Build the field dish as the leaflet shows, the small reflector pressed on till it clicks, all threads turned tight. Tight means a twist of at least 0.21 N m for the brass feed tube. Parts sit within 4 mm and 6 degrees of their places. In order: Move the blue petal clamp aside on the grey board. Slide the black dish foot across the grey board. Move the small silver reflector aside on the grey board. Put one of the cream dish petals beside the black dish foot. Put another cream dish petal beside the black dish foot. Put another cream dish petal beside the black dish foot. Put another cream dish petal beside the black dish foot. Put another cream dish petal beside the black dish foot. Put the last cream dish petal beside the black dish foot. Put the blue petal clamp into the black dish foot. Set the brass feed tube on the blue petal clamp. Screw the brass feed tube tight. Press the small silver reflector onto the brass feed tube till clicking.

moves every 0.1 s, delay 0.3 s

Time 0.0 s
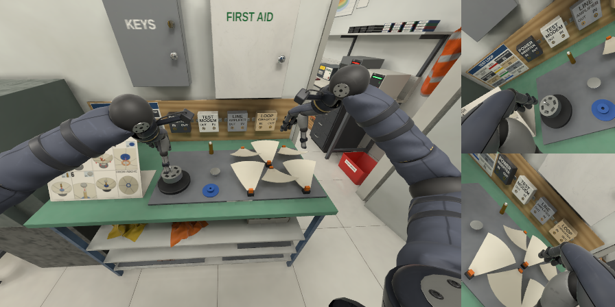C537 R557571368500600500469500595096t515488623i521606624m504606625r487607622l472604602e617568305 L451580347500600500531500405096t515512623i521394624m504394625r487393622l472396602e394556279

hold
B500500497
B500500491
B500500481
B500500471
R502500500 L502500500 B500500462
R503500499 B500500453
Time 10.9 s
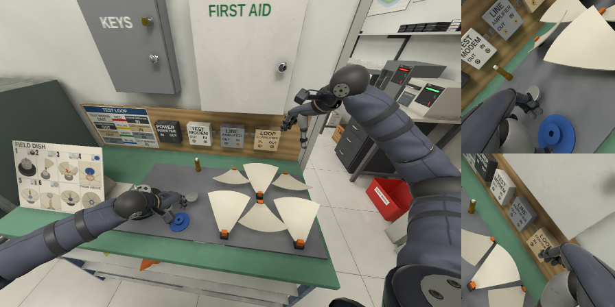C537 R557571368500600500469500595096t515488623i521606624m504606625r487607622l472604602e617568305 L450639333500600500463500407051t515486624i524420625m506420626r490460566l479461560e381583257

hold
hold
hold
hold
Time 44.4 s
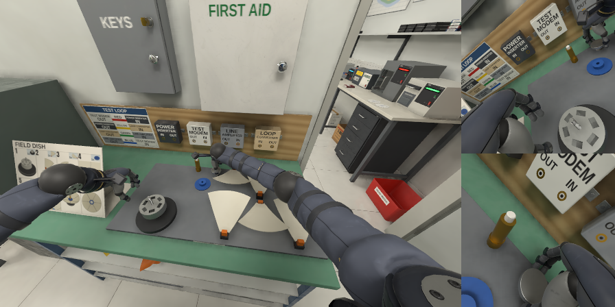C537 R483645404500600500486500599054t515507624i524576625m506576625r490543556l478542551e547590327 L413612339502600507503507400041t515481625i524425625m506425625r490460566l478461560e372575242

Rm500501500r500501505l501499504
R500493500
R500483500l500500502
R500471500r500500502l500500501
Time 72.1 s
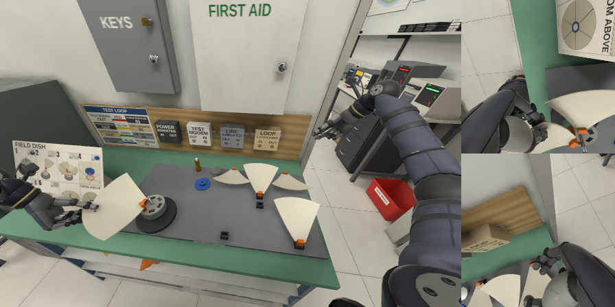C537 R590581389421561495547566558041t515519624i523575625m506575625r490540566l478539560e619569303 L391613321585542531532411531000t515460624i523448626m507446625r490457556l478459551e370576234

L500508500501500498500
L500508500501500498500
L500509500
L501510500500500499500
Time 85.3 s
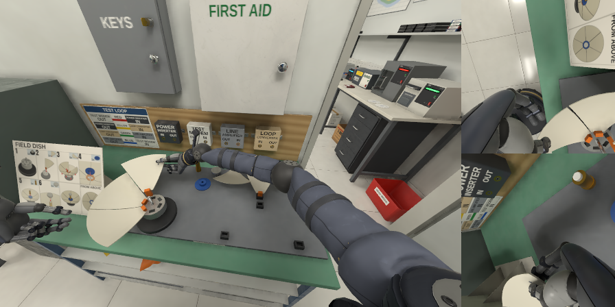C537 R426610377401502489496587550000t515539624i524550625m506552625r490542556l478542551e544582329 L382606310581550530544414524026t515474625i523432626m507433625r490460566l479461560e367570222

R502507503499499501500
R502508502
R502506500
R501504500
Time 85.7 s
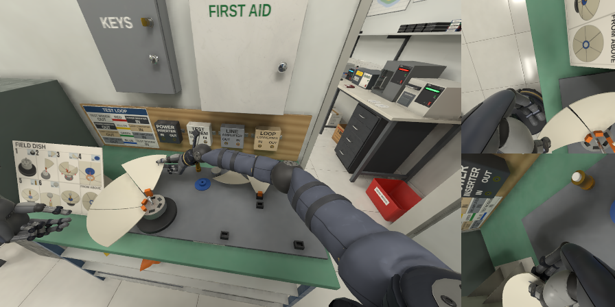C537 R426611377401502489496587550000t515539624i524551625m505552625r490543555l478542551e544583329 L382606310581550530544414524026t515474625i523432626m507433625r490460566l479461560e367570222

R500504500
R500504500
R500504501
R500504501
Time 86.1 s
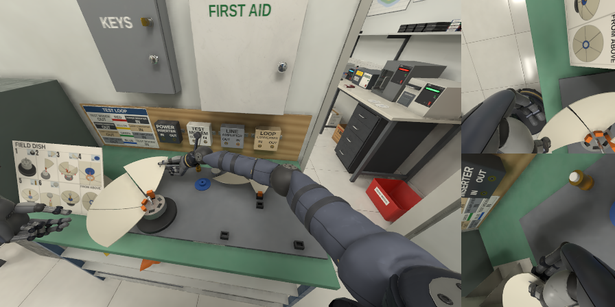C537 R427614378401501488495587549000t515539624i524551625m505552625r490543555l478542551e543585328 L382606310581550530544414524026t515474625i523432626m507433625r490460566l479461560e367570222

R500505500
R501506500
R501506500499500500500
R500507499498500500500
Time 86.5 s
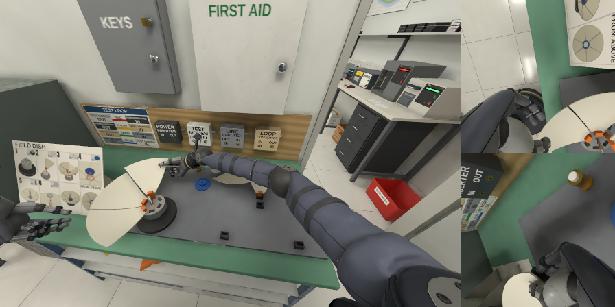C537 R427616378401501488495587549000t515539624i524551625m505552625r490543555l478542551e543586328 L382606310581550530544414524026t515474625i523432626m507433625r490460566l479461560e367570222

R500509499498500500500
R501510499498500500500
R501509499
R500505499
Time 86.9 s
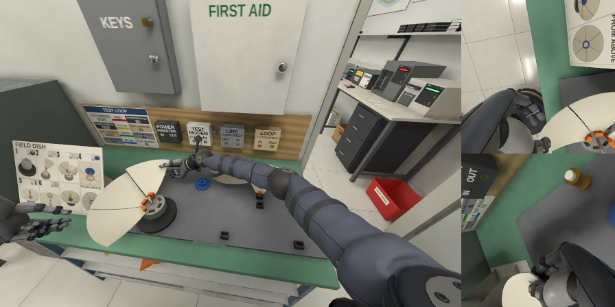C537 R427618378401501488495588548000t515539624i524551625m505552625r490543555l478542551e542587327 L382606310581550530544414524026t515474625i523432626m507433625r490460566l479461560e367570222

R500502498t502519493
hold
hold
Rt501509497i499496499m500495498
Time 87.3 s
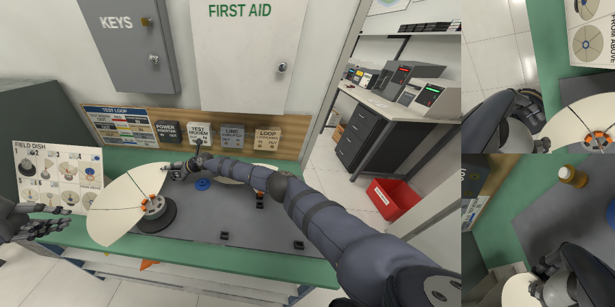C537 R427622378401501488495588547000t516539624i524551625m505552625r490543555l478542551e541589326 L382606310581550530544414524026t515474625i523432626m507433625r490460566l479461560e367570222

Rt500499500i500499500m500499500
Rt500498500i500501500m500501500
Rt500498500i500503500m500503500
R500500499t500497499i500505500m500504499
Rt500493500i500511500m500510500r500499502l500499501
Rt500491500i500512500m500513500r500498506l501498505
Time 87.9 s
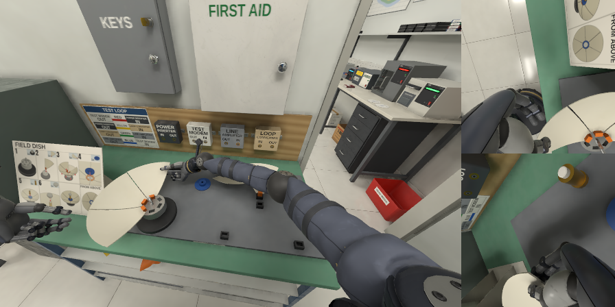C537 R427622378401501488495588547001t516536624i524552625m505553626r490543555l478542551e541589326 L382606310581550530544414524026t515474625i523432626m507433625r490460566l479461560e367570222

Ri500510500m501509500r500499505l501499504
Rr500499503l501498504
Rr500499505l500499504
Rr500499505
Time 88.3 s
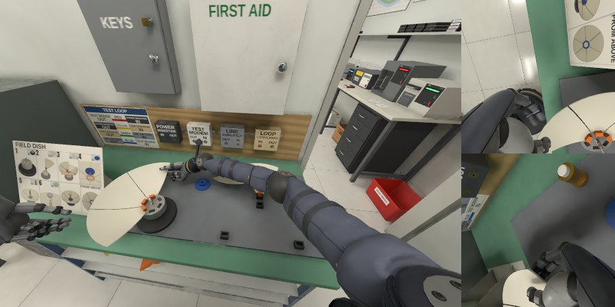C537 R427622378401501488495588546017t515530624i524562625m505563625r490541558l478540552e541590326 L382606310581550530544414524026t515474625i523432626m507433625r490460566l479461560e367570222

Rl500501503
R506502498i499500500l501500502
R516505493501501498500r500500501
R526508489501502497500
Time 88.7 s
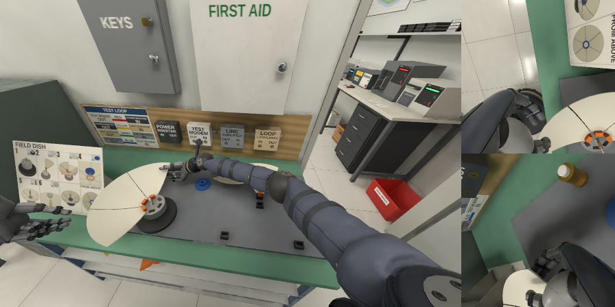C537 R427622378401501488495588546025t515527624i524567625m506567625r490540564l478539558e541590326 L382606310581550530544414524026t515474625i523432626m507433625r490460566l479461560e367570222

R532507487502502497500
R528497488501501497500
R517479492
R506474496
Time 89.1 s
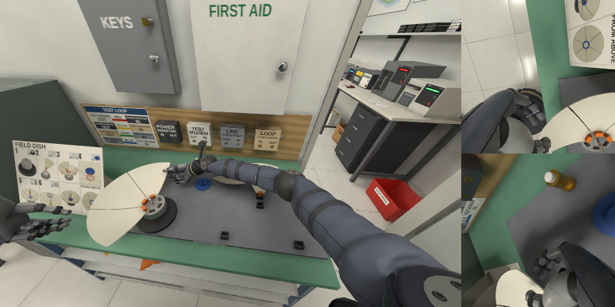C537 R433624375401503490498588547026t515527624i523567625m506567625r490540566l479539560e550589327 L382606310581550530544414524026t515474625i523432626m507433625r490460566l479461560e367570222

R501485499
hold
hold
hold
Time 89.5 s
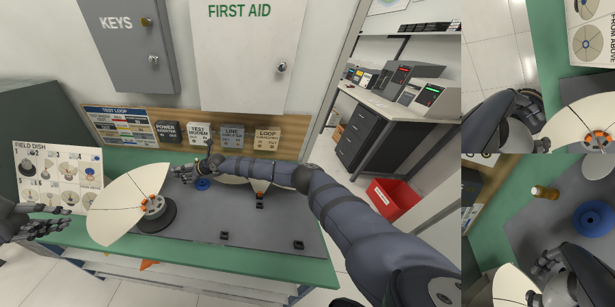C537 R441619372401506491501588548026t515527624i523567625m506567625r490540566l479539560e560584329 L382606310581550530544414524026t515474625i523432626m507433625r490460566l479461560e367570222

R517492497497503498500
R536486494493506497500e535483501
R549488493491508496500
R555494492490508496500
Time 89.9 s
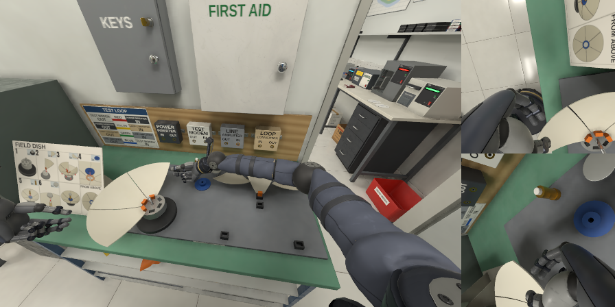C537 R441618372401506491501588548026t515527624i523567625m506567625r490540566l479539560e560584329 L382606310581550530544414524026t515474625i523432626m507433625r490460566l479461560e367570222

R557497492490507496500
R556498492490507497500
R555499492490507497500
R556499492490507497500
